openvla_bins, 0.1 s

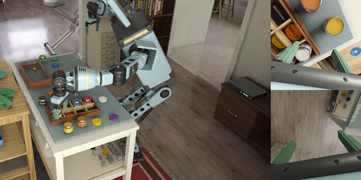R -357 -488 2380, -9 84 54, -58 40 -71, 110. L -405 120 1563, -9 84 54, -27 50 -82, 85. Base. Camera 1072, 9 -84 -53

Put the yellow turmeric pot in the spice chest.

128 128 128 128 128 128 255 136 134 120 129 122 125 198 128 128 128
